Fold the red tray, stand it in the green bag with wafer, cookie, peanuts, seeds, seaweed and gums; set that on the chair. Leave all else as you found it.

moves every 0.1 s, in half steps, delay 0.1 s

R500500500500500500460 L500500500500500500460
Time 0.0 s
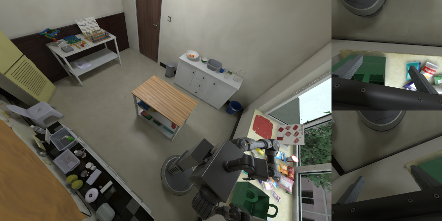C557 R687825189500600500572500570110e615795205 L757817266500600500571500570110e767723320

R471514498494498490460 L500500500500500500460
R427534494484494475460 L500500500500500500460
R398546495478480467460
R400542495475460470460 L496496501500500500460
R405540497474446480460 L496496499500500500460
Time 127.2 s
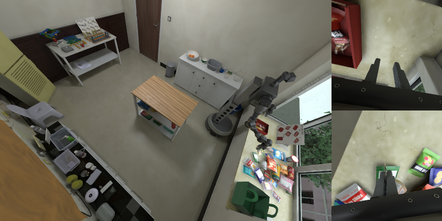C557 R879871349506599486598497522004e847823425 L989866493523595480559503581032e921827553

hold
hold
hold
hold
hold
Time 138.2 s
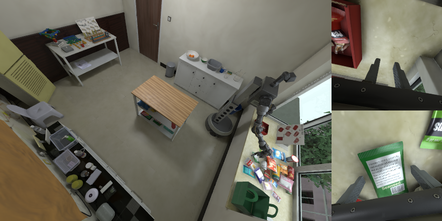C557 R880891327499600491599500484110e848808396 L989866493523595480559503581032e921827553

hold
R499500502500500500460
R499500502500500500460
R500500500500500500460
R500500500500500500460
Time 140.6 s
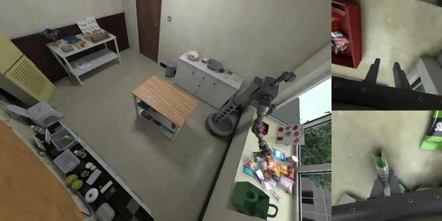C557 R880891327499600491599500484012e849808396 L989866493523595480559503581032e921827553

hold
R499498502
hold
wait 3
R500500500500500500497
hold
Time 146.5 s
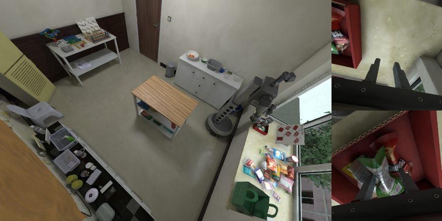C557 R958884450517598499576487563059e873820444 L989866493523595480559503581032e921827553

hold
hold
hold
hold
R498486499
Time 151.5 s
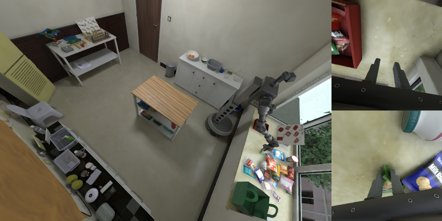C557 R918891349489597478589500454017e868809406 L989866493523595480559503581032e921827553

hold
hold
hold
hold
R500500500500500500497
hold
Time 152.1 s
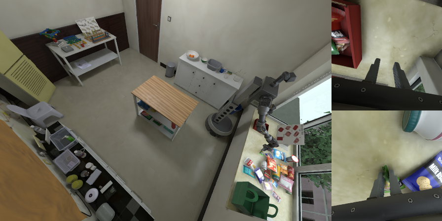C557 R918891349489597478589500454010e868809406 L989866493523595480559503581032e921827553

R502498501500500500497
hold
hold
R500500500500500500497
hold
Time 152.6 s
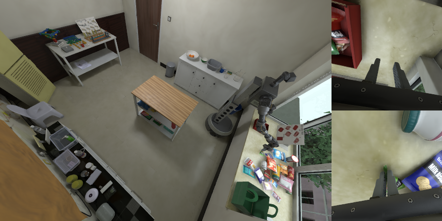C557 R918890349489597478589500454003e868809406 L989866493523595480559503581032e921827553

hold
R499498502
R499496502
R498490499500500500507
R499480498
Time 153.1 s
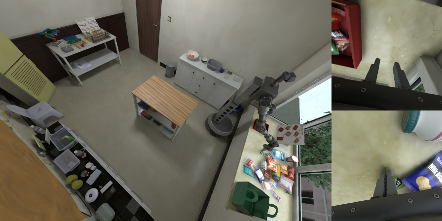C557 R918890349489597478589500454003e868809406 L989866493523595480559503581032e921827553

R499466502505500497500
R505446505517500492507
R504428507526500488500
R504422507529500485500
R502434507525500486500
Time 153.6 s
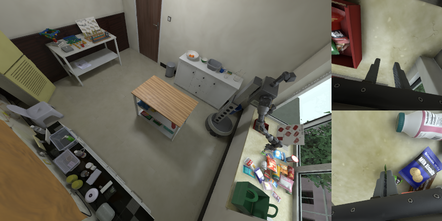C557 R919875350497600493589500454003e867811409 L989866493523595480559503581032e921827553

R501462504514500494500
hold
hold
hold
hold
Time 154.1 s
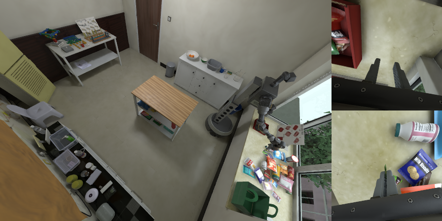C557 R919870351500600500589500454003e869810409 L989866493523595480559503581032e921827553

hold
hold
hold
hold
hold
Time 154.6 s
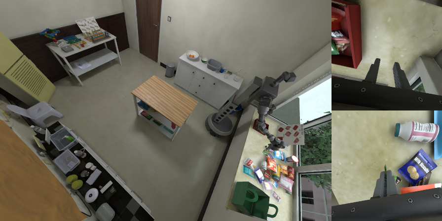C557 R919870350500600500589500454003e869810409 L989866493523595480559503581032e921827553

hold
hold
hold
hold
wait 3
R515482542488482490500
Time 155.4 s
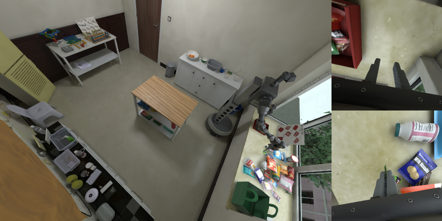C557 R919870351500600500589500454003e869810409 L989866493523595480559503581032e921827553

R532468586478464482500
R542474619476454481500
R543484624480452484500
R544496626483450487500
R543500624487452488500
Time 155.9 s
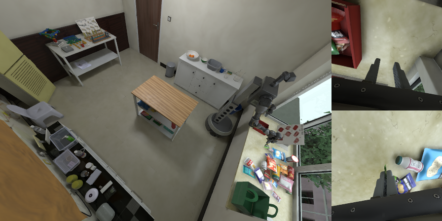C557 R928865374516598485598482487003e861821428 L989866494523595480559503581032e921827553

R542502626490452491500
R541500630491452493500
R541500630493452494500
R542500628495452496500
R541500630497452497500
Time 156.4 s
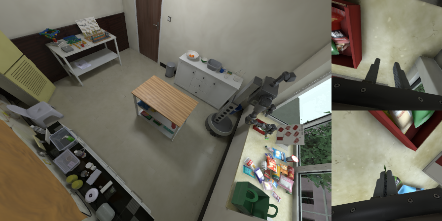C557 R939865406528595486593477530003e853825441 L989866493523595480559503581032e921827553

R539500629497452497500e511500522
R537500629498456499500
R534508619501462504500
R523544596505476518500
R512578561506492531500
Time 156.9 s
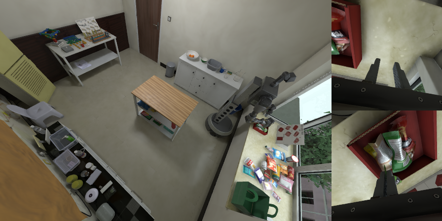C557 R949869441528596497575480563003e858825447 L989866493523595480559503581032e921827553

R503578526504500524500
R500558508501500511540
R497530497499500502540
R498508499500500500540
R500498500501500498528
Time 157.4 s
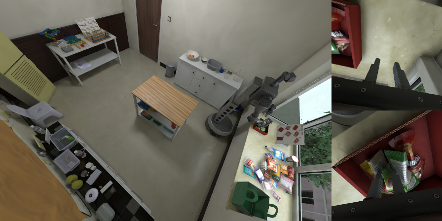C557 R949881444517599498576488563036e864823444 L989866493523595480559503581032e921827553

hold
hold
hold
hold
hold
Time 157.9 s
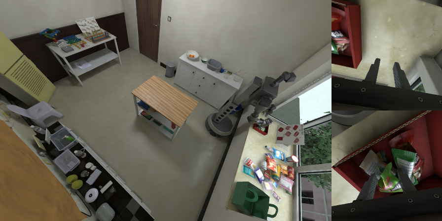C557 R949881444518598499576487563049e864823444 L989866493523595480559503581032e921827553

hold
hold
R500486500
R501466498499500498500
R502436494496500476500
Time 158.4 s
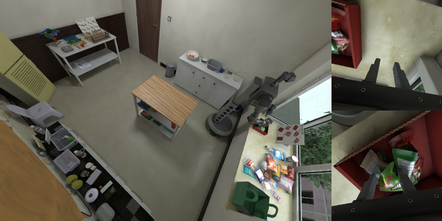C557 R949878444518598498576487563050e863823445 L989866493523595480559503581032e921827553

R494416484493500459500 L500500494
R462432456488500459500 L491506464501500498500
R431464427486500475510e392506433 L482512429499500496500
R413488410483498485500e389496420 L481516412499500496500
R408496404482498489500 L480516407499500496500
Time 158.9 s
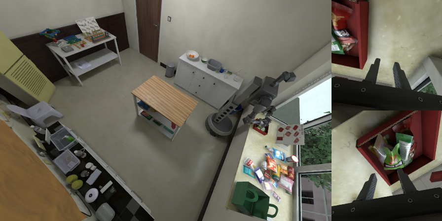C557 R940865433542590490571474565050e845826437 L987868484525595480559502581032e923827550

R407500408484498498500 L481516412499500496500
R411498415488500505500 L481514420499500496500
R443498449 L487508449
R478500482
hold
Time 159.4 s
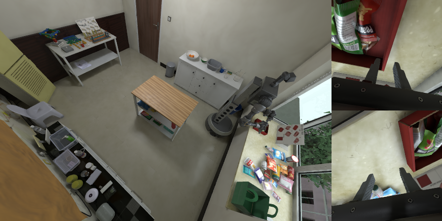C557 R920864414543588481570480568060e823824430 L982871465528594480559500581032e927825538

hold
hold
hold
hold
L500500500
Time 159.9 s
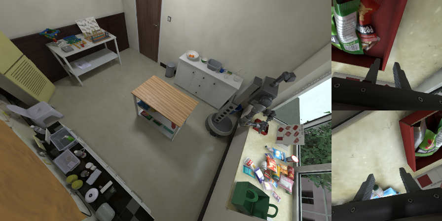C557 R920864414543588481570480568060e823824430 L982871466528594480559500581032e926825538

hold
hold
L500502500
L498518501
L497536503
L497546503
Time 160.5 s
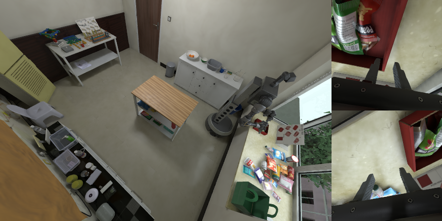C557 R920864414543588481571480568060e823825430 L982873466528594480559500581032e923825537

R500500500 L499548502
L499550502
L498546499
L498530499
L500510500
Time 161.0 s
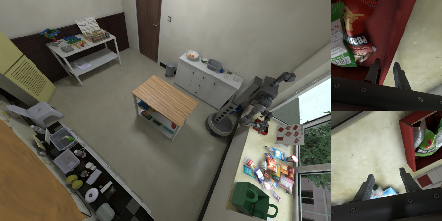C557 R920864414543588481571480568060e823824430 L982886466527594480559500581032e917825534

R500500500
hold
L500500500500500500468
hold
hold
hold
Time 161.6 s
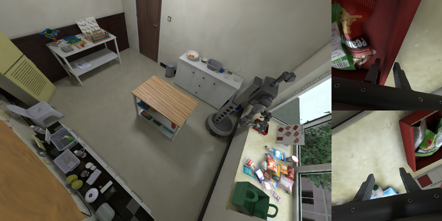C557 R920864414543588481571480568060e823824430 L982886466528594480559500581021e917825534

hold
hold
hold
hold
L500494500
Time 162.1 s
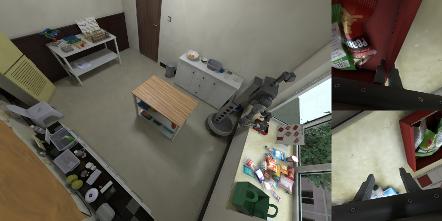C557 R920864414543588481571480568060e823824430 L982886466528594480559500581009e917825534

L500484500
L505462505
L512430516498498499500
L519412528497494497500
L530412543495492495500
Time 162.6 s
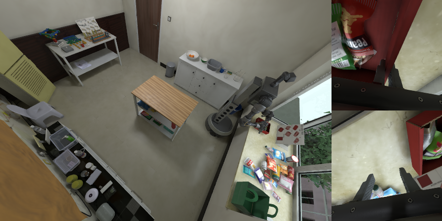C557 R920864414543588481570480568060e823824430 L984876468530593480558499581009e921826537

L535418553495490495500
L540418557495488495500
L540418557494488492500
L540418557494486492500
L538420556494486492500
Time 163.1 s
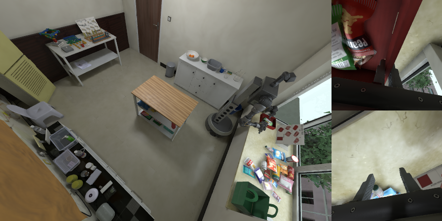C557 R921864414543588481570480568060e823824430 L993855482538590480550498587009e942823555

L540418557494488492500
L531434546495492495500
L514464523
hold
hold
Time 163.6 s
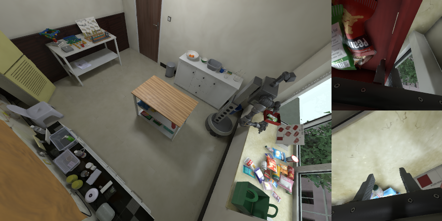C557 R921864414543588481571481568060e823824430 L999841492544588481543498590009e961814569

L499498498498498501500
hold
hold
hold
L498498499
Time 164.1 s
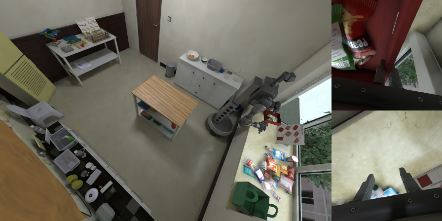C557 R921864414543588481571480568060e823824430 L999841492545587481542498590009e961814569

hold
hold
R500496500e497492487 L498494499
R500486500e497482487 L498484499e502484501
R500472500e498470493 L498470499e504470501
R499460502e499462504 L498458499e500462500
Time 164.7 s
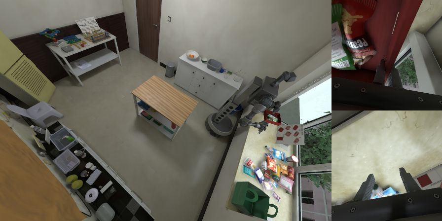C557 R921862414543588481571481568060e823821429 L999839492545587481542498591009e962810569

R499448502e504460516 L498446501e502456501
R500442500e509464527 L498440501e506452502
R498448499e506460516 L498446499e502454501
R498456499e500456500 L499454498e494460498
R499458498e498454493 L499458498e492462500
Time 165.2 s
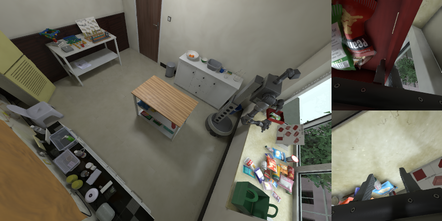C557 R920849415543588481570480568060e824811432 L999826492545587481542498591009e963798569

R501454498e499456502 L498452499e496458501
R500454500e499454498 L498452499e496458501
R499454502e499454498 L498452499e496458501
R500456500e497454495 L498456499e494460500
R500456500e499456502 L498454499e496458501
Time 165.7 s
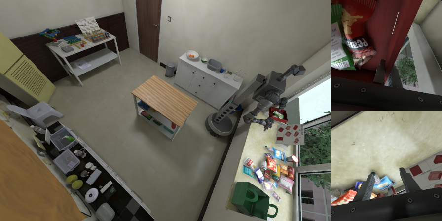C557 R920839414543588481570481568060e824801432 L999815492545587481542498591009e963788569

R500456500e498454499 L498452499e496458501
R500462500e492450483 L498460499e490462499
R500474500e488454470 L498472499e482472497
R498488499e491474479 L496488499498500501500e484490498
Re497496497 L498496499e494502500
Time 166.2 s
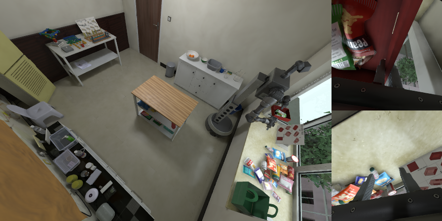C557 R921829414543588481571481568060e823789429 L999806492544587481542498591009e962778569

Le498504501
hold
hold
hold
hold
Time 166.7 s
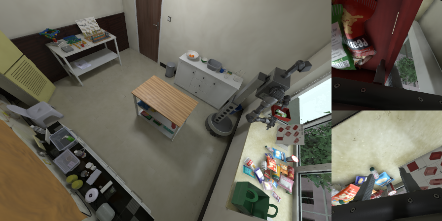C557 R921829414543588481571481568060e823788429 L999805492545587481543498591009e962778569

hold
B500500497
B500500491
B500500483
B500500476
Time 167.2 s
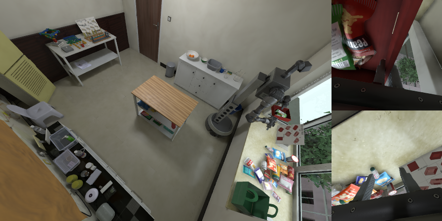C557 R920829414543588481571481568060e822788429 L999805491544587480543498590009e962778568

L497496497 B500500469
R499500498 B500500464
L497498497 B500500457
B500500452
B500500446
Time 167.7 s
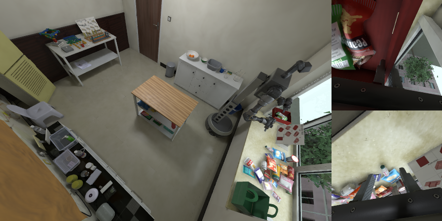C557 R905829406540588475580481557060e809788436 L996805472541587474555498583009e969778551

B500500440
R498498499 L498496499 B500500435
B500500431
R498500501 L496496499 B500500427
B500500423
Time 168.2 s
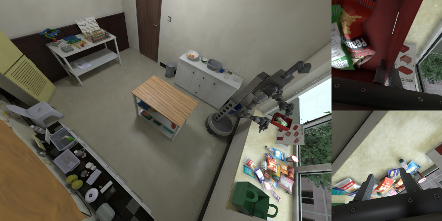C557 R879829399533588467591480537060e792788451 L982805442534587466573498568009e975778524

B500500421
B500500418
B500500416
B500500413
B500500412
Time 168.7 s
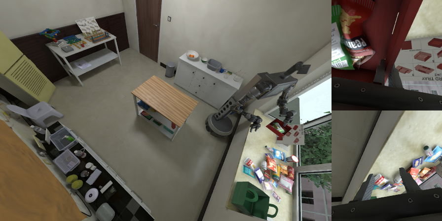C557 R843829399521588458598480509060e775788474 L954805409523587457590498544009e972778489

B500500413
L498498501499502502500 B500500412
B500500412
B500500415
L499496502 B500500415
